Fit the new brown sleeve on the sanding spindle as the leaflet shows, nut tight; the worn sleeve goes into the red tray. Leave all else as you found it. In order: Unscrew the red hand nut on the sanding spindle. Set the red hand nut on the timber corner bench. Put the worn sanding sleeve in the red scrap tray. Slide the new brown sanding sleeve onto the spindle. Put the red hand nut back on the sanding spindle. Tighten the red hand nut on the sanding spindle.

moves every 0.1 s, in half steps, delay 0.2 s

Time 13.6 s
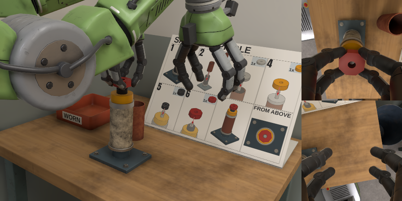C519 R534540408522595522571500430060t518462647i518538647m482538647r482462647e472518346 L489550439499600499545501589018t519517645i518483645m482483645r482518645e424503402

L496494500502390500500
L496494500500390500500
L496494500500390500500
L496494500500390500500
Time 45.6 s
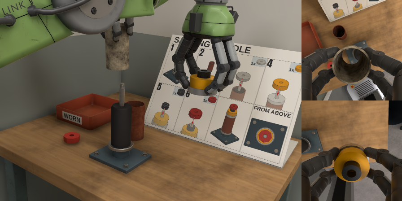C519 R530541411500600500574500433036t519475645i518527646m482525645r482474646e479499356 L482523452528594519557500418036t519525646i518474646m482473646r482526645e407497399

Ri503465485m503468487r503534485 L447522589500480500500
Ri503465485m503468487r503534485 L449526585500482500500
Ri503465485m503468487r503534485 L449532583502482500500
Ri503465485m503468487r503534485 L451538583502482500500
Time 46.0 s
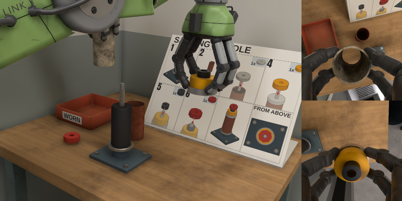C519 R531541411500600500574500433036t519475645i518527646m482525645r482474646e479499356 L472527471525594522568500426036t519525646i518474646m482473646r482526645e404498408

Ri503465485m503468487r503534485 L451544583502482498500
Ri503465485m503468487r503534485 L454548580502482498500
Ri503465485m503468487r503534485 L459562570502486498500
Ri503465485m503468487r503534485 L464574559502488498500
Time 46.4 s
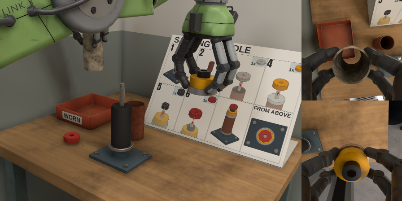C519 R531541411500600500574500433036t519475645i518527646m482525645r482474646e479499356 L463536489522594525577500436036t519525646i518474646m482473646r482526645e401499416

Ri503465485m503468487r503534485 L474590538504492500500
Ri503465485m503468487r503534485 L486594519504494500500
Ri503465485m503468487r503534485 L493584505
Ri503465485m503468487r503534485 L496560500502500498500
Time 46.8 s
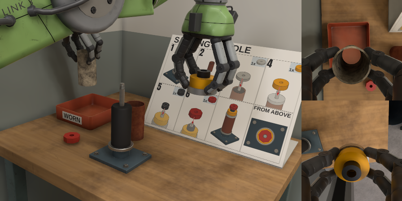C519 R530541411500600500574500433036t519475645i518527646m482525645r482474646e479499356 L458554498520594527581500441036t519525646i518474646m482473646r482526645e399505419

Ri503465485m503468487r503534485 L498532496
Rt498522492i503465485m503468487r503534485
Ri503465485m503468487r503534485 L498500496
Ri503465485m503468487r503534485
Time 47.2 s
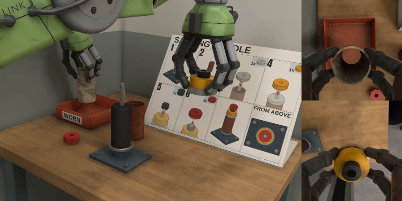C519 R531541411500600500574500433036t519475645i518527646m482525645r482474646e479499356 L457562498520594528581500441036t519525646i518474646m482473646r482526645e399509419

Ri503465485m503468487r503534485 L498502498
Ri503465485m503468487r503534485 L498520498
Ri503465485m504468487r503534485 L498542498
Ri503465485m504468487r503534485 L496554498
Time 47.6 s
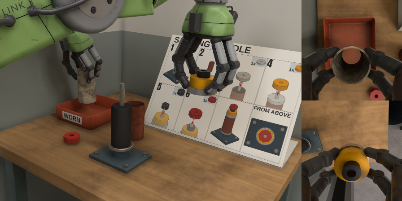C519 R531541411500600500574500433037t519474646i518527646m482525645r482474646e479499356 L458564498520594528581500441036t519525646i518474646m482473646r482526645e399510418

Ri503465485m504468487r504534485 L496554498
Ri504465485m504468487r504534485 L496544498
Ri504465485m504468487r504534485 L496530498t499483494i501526491m501527491r501474491
Ri504465485m504468487r504534485 L496514498t500494499i500509498m500510498r500491498
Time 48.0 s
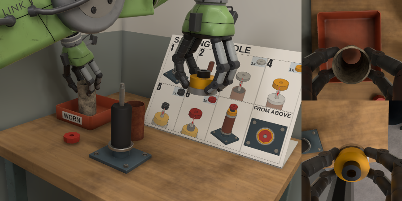C519 R531541411500600500574500433037t519474646i518527646m482525645r482474646e479499356 L458575498520594528581500441036t519525646i518474646m482473646r482526645e399513418

Ri504465485m504468487r504534485 Lt500501500i500499500m500499500r500501500
Ri504465485m504468487r504534485 Lt500501500i500499500m500499500
Ri504465485m504468487r504534485 Lt500501500i500499500m500499500r500501500
Ri504465485m504468487r504534485 Lt500502500i500499500m500499500r500501500
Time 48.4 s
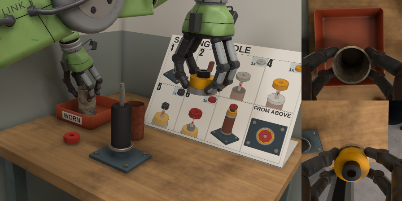C519 R530541411500600500574500433037t519474646i518527646m482525645r482474646e479499356 L458577498520594528581500441040t519528646i518471646m482471646r482529646e399513418

Ri504465485m504468487r504534485 Lt500506500i500495500m500495500r500505500
Ri504465485m504468487r504534485 Lt499511500i500489500m500489500r500511500
Ri504465485m504468487r504534485 Lm500491500
Ri504465485m504468487r504534485 Li500495500m500495500r500506500
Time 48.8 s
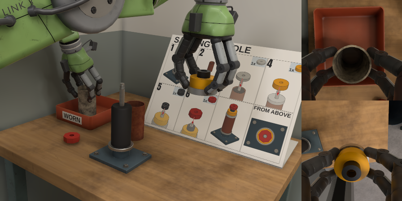C519 R531541411500600500574500433037t519474646i518527646m482525645r482474646e479499356 L458577498520594528581500441052t519534646i518466646m482466646r482534646e399514418

Ri504465485m504468487r504534485 Lt500501500
Ri504465485m504468487r504534485 Lr500500501
Ri504465485m504468487r504534485 L496496498
Ri504465485m504468487r504534485
Ri504465485m504468487r504534485
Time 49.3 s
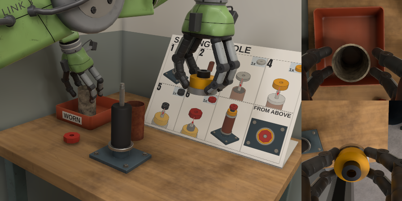C519 R531541411500600500574500433037t519474646i518527646m482525645r482474646e479499356 L458577498520594528581500441062t518539646i518461646m482461646r482539647e399514418

Ri504465485m504468487r504534485
Ri504465485m504468487r504534485
Ri504465485m504468487r504534485 L498484498
Ri504465485m504468487r504534485 L498458498
Ri504465485m504468487r504534485 L500430496
Ri504465485m504468487r504534485 L505410492500502500500
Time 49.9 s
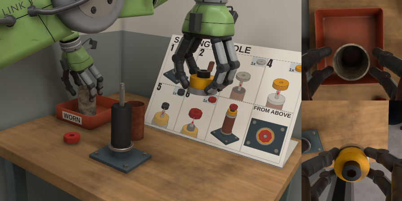C519 R531541411500600500574500433037t519474646i518527646m482525645r482474646e479499356 L458573498520594528581500441062t518539646i518461646m482461646r482539647e399513418

Ri504465485m504468487r504534485 L524416480500506500500
Ri504465485m504468487r504534485 L548440463498510500500
Ri504465485m504468487r504534485 L568474447498514500500
Ri504465485m504468487r504534485 L578494442500516500500
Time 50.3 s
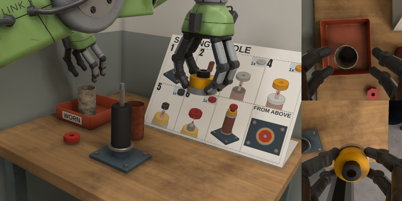C519 R530541411500600500574500433037t519474646i518527646m482525645r482474646e479499356 L463558494521594527578500438062t518539646i518461646m482461646r482539647e401507417

Ri504465485m504468487r504534485 L581510438500518500500
Ri504465485m504468487r504534485 L579510440500518500500
Ri504465485m504468487r504534485 L577512439500516500500
Ri504465485m504468487r504534485 L576510441500516498500
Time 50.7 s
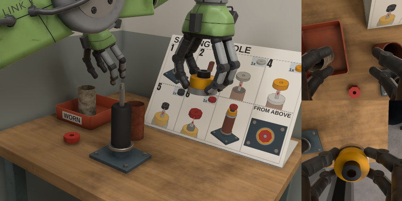C519 R531541411500600500574500433037t519474646i518527646m482525645r482474646e479499356 L480559482524594524570501429062t518539646i518461646m482461646r482539647e409505413

Ri504465485m504468487r504534485 L568510447500516498500
Ri504465485m504468487r504534485 L553506457500512498500
Ri504465485m504468487r504534485 L533502471500508498500
Ri504465485m504468487r504534485 L511500487
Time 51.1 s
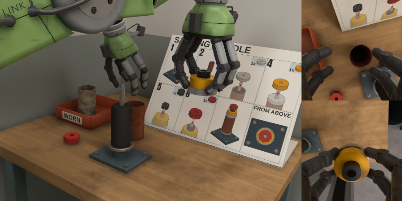C519 R531541411500600500574500433037t519474646i518527646m482525645r482474646e479499356 L495562471526594522562500422062t518539646i518461646m482461646r482539647e417502410

Ri504465485m504468487r504534485
Ri504465485m504468487r504534485
Ri504465485m504468487r504534485
Ri504465485m505468487r504534485
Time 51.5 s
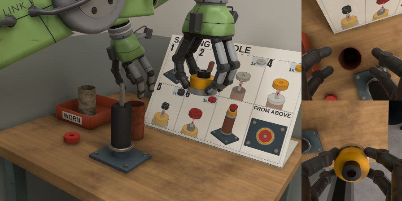C519 R531541411500600500574500433037t519474646i518527646m482525645r482474646e479499356 L497562470527594521561500421062t518539646i518461646m482461646r482539647e417502409

Ri504465485m505468487r504534485 L496500498
Ri504465485m505468487r504534485 L494520499
Ri504465485m505468487r504534485 L492542499500500498500
Ri505465485m505468487r505534485 L492556499
Ri505465485m505468487r505534485 L494556499t500497501i500503501m500503501r500497500
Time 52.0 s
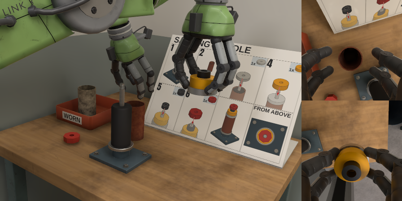C519 R531541411500600500574500433037t519474646i518527646m482525645r482474646e479499356 L496565470527594521561500421062t518539646i518461646m482461646r482539647e417503409

Ri505465485m505468487r505534485 L496550500t500492501i500508501m500508501r500492500
Rt498522491i505465484m505468486r505534484 L496538498502500498500t500488500i500512500m500512500r500488500
Ri505465484m505468486r505534484 L496520496t500488500i500512500m500512500r500488500
Ri505465485m505468487r505534485 Lt500487500i500512500m500513500r500487500
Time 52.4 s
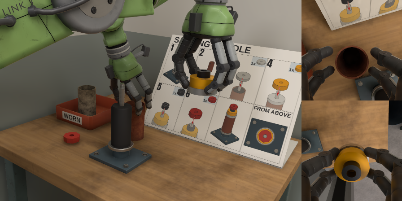C519 R531541411500600500574500433037t519474646i518527646m482525645r482474646e479499356 L496576470528594521561500421052t518533647i518466647m482466647r482534647e417506410

Ri505465485m505468487r505534485 L496500498t500498499i500503499m500504499r500496499
Ri505465485m505468487r505534485 Lt500494497i500510496m500512496r500490496
Ri505465485m505468487r505534485 Lt500489495i500517494m500519493r500483494
Ri505465485m505468487r505534485 Lt500487496i500518494m500520494r500481494
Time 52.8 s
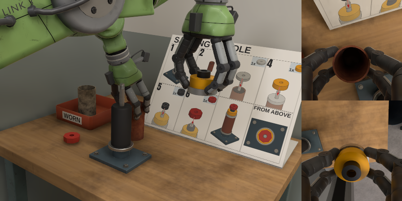C519 R530541411500600500574500433037t519474645i518527646m482525645r482474646e479499356 L496578470528593522561500421039t518527647i518472647m482471647r482528647e417507410

Ri505465485m505468487r505534485 Li500517495
Ri505465485m505468487r505534485 Lm500518495
Ri505465485m505468487r505534485
Ri505465485m505468487r505534485
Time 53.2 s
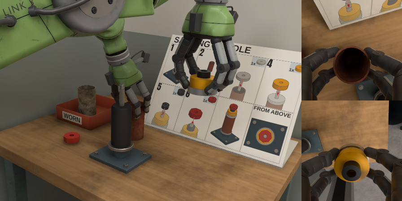C519 R531541411500600500574500433037t519474645i518527646m482525645r482474646e479499356 L496578470528593522561500421036t519525646i518474646m482473646r482527646e417507410

Ri505465485m505468487r505534485 L496492498
Ri505465484m505468487r505534484e504498504 L496464498e498500500
Ri505465484m505468487r505534484 L496432498e496492500
Ri505465485m505468487r505534485 L498402496e500482498
Ri505465485m505468487r505534485 L499386488500502500500
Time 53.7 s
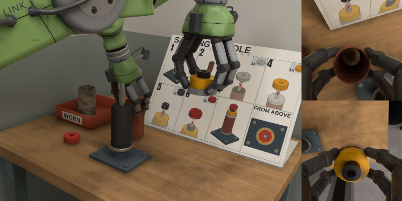C519 R531541411500600499574500433037t519474645i518527646m482525645r482474646e479499356 L496572470529593522561500421036t519525646i518474646m482473646r482527646e416507409

Ri505465484m505468487r505534484 L502380478500504502500
Ri505465484m505468487r505534484 L503382468498506502500
Ri505465484m505468487r505534484 L504384460498506502500
Ri505465484m505468487r505534484 L501390452498508502500
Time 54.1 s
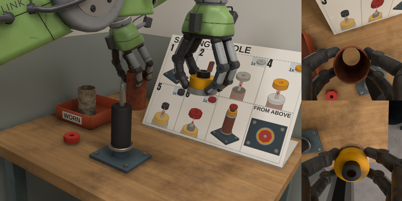C519 R531541411500600500574500433037t519474645i518527646m482525645r482474646e479498356 L497549466529593521559500419036t519525646i518474646m482473646r482527646e417501407

Ri505465484m505468487r505534484 L492400437498508502500
Ri505465484m505468487r505534484 L480416422498510502500
Ri505465484m505468487r505534484 L465442408498510502500
Ri505465484m505468487r505534484 L455474405498510502500
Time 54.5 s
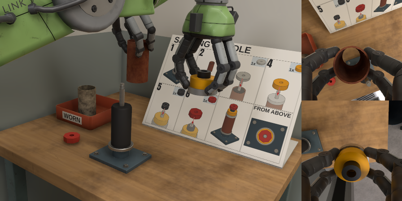C519 R531541411500600499574500433037t519474645i518527646m482525645r482474646e479498356 L496529454529594519554500416036t519525646i518474646m482473646r482527646e416495402

Ri505465484m505468487r505534484 L463528428498508504500
Ri505465484m505468487r505534484 L476570457
Ri505465484m505468487r505534484e502498502 L490578483498502502500e487552489
Ri505465484m505468487r505534484 L496558496
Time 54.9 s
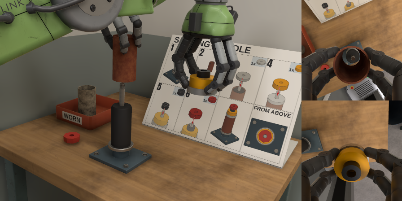C519 R530541410500600500574500433037t519474645i518527646m482525645r482474646e479498356 L489533439529594517550500413036t519525646i518474646m482473646r482527646e409502393

Ri505465484m505468487r505534484 L498530500
Ri505465484m505468487r505534484
Ri505465484m505468487r505534484 L494496497500500500500
Ri505465484m505468487r505534484
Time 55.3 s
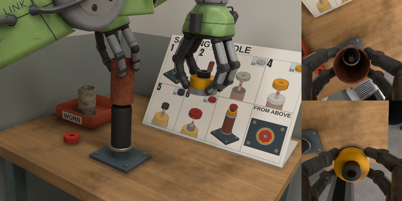C519 R531541411500600499574500433037t519474645i518527646m482525645r482474646e479498356 L489541439529594516549500413036t519525646i518474646m482473646r482527646e407508392

Ri505465484m505468487r505534484
Ri505465484m505468487r505534484 L496502500
Ri505465484m505468487r505534484 L496508500500500498500
Ri505465484m505468487r505534484 L496510500
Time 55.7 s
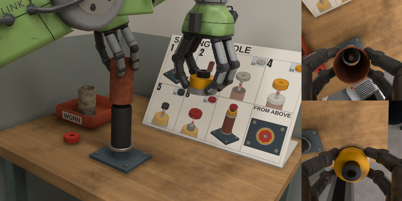C519 R530541411500600500574500433037t519474645i518527646m482525645r482474646e479498356 L489541439529594516549500413036t519525646i518474646m482473646r482527646e407508392

Ri505465484m505468487r505534484 L496512498
Ri505465484m505468487r505534484 L496514498
Ri505465484m505468487r505534484 L496518498
Ri505465484m505468487r505534484 L496530500
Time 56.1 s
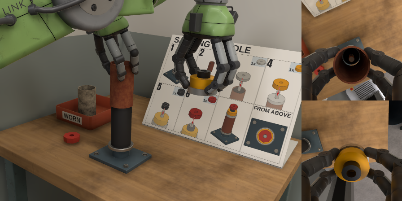C519 R531541411500600500574500433037t519474645i518527646m482525645r482474646e479498356 L489544439530594516550500413036t519525646i518474646m482473646r482527646e407510392

Ri505465484m505468487r505534484 L496550498
Ri505465484m505468487r505534484 L496566500
Ri505465484m505468487r505534484 L498564500
Ri505465484m505468487r505534484 L496564498
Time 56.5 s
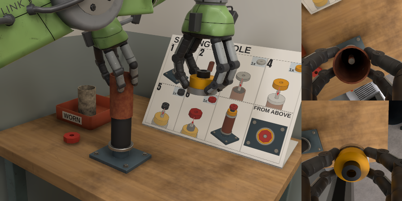C519 R531541411500600500574500433037t519474645i518527646m482525645r482474646e479498356 L489553439529594516549500413036t519526646i518474646m482472646r482527646e405514391

Ri505465484m505468487r505534484 L496562498
Ri505465484m505468487r505534484 L494550497
Ri505465484m505468487r505534484 L496536498t499491497i501513497m501514496r501486496
Ri505465484m505468487r505534484 L496518498t500497499i500504499m500505499r500495499
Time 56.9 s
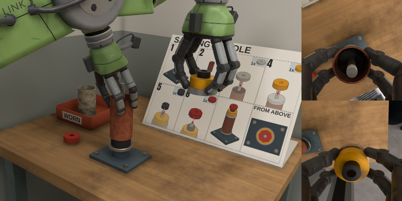C519 R531541411500600500574500433037t519474645i518527646m482525645r482474646e479498356 L489566439529594516549499413037t519526646i518473646m482472646r482527646e404519391

Ri505465484m505468487r505534484 Lt500501500i500499500m500499500r500501500
Ri505465484m505468487r505534484 Lt500501500m500499500r500501500
Ri505465484m505468487r505534484 L496500500t500501500i500499500m500499500r500501500
Ri505465484m505468487r505534484 Lt500502500i500498500m500498500r500502500
Ri505465484m505468487r505534484 Lt500506500i500495500m500495500r500505500
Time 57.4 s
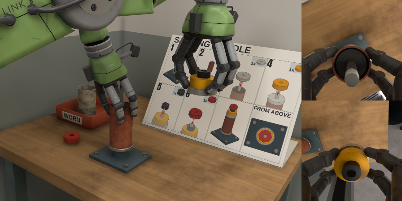C519 R531541411500600500574500433037t519474645i518527646m482525645r482474646e479498356 L489568439530594516549500413041t519528646i518471646m482470646r482530646e404520390

Ri505465484m505468487r505534484 Lt500512500i500489500m500490500r500511500
Ri505465484m505468487r505534484 Lt499509500i500492500m500493500r500508500
Ri505465484m505468487r505534484
Ri505465484m505468487r505534484 Lr500501500
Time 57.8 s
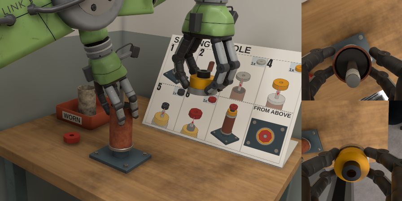C519 R531541411500600500574500433037t519474645i518527646m482525645r482474646e479498356 L489568439530594516549500413060t519538646i518462646m482462647r482538647e404520390

Ri505465484m505468487r505534484 L498492498
Ri505465484m505468487r505534484 L498464498
Ri505465484m505468487r505534484 L496432500
Ri505465484m505468487r505534484 L496406500
R492496501i505465484m505468487r505534484e502498502 L494396501t500497500i500503500m500503500r500497500e517458512
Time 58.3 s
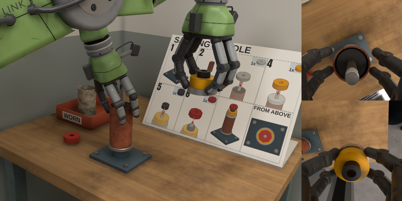C519 R531541411500600500574500433037t519474645i518527646m482525645r482474646e479498356 L489564439530594516549499413062t518539646i518462646m482461646r482539646e404517391

R470496515502494500500i505465484m505468487r505534484e491508507 L477400512495496506500t500495500i500505500m500505500r500495500e512450519
R444496533502486500500i505465484m505468487r505534484e480510514 L453418525491490511500m500505500r500495500e507448527
R423496548500480500500i505465484m505468487r505534484 L430464539486486517500t500495500i500505500m500505500r500495500
R412496555500476500500i505465484m505468487r505534484 L415508550484482520500t500495500i500505500m500505500r500495500
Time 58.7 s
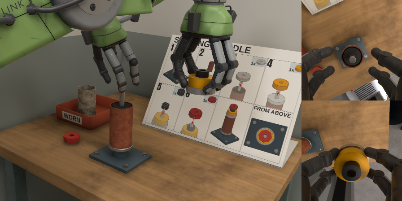C519 R527541413500600500576500435037t519474645i518527646m482525645r482474646e477499357 L486544440528595516551499414055t518536646i518465646m482464647r482536647e406508394

R408498557500474500500i505465484m505468487r505534484 L415552548484482520500t500498500i500502500m500503500r500497500
R410496557500476500500i505465484m505468487r505534484 L428572539486484517500t500494499i500509499m500509499r500491499
R412496557502476500500i505465484m505468487r505534484 L441592530490488515500t500498500i500502500m500502500r500498500
R414496554502476502500i505465484m505468487r505534484 L449598525493490513500t500494499i500508499m500508499r500492499
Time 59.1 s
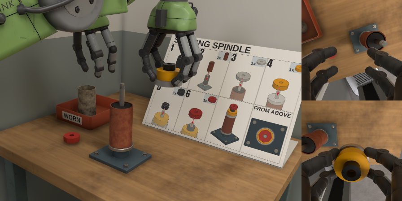C519 R510541425500600500586500449037t519474645i518527646m482525645r482474646e470499361 L470548450514599508561498421047t518531646i518469646m482469647r482531647e402507399

R421502548502478502500i505465484m505468487r505534484 L451600523493490511500t500502501i500497501m500497501r500503501
R431506541502482500500i505465484m505468487r505534484e488500517 L453596523495490510500e492538517
R455518526500488500500i505465484m505468487r505534484e489498511 L462580520497492510500e496532516
R477522512500494500500i505465484m505468487r505534484 L471560513497494508500m500498500r500502500
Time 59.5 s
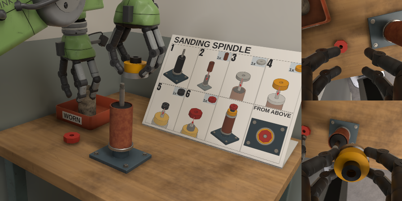C519 R493541436500600500593500463037t519474645i518527646m482525645r482474646e465499367 L460568455504600502567498426039t518528646i518473646m482473647r482527647e400513402

R492514503i505465484m505468487r505534484 L485530507
R498504498i505465484m505468487r505534484
Ri505465484m505468487r505534484 L498498498
Ri505465484m505468487r505534484
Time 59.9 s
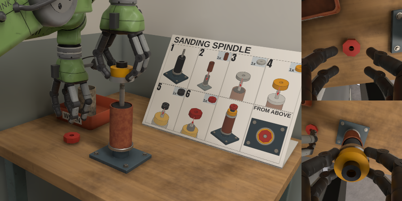C519 R489545439500600500594500467037t519474645i518527646m482525645r482474646e464500367 L455579458500600500570500428044t518530647i518470647m482470647r482530647e399516404

Ri505465484m505468487r505534484
Ri505465484m505468487r505534484
Ri505465484m505468487r505534484
Ri505465484m505468487r505534484 L498500500
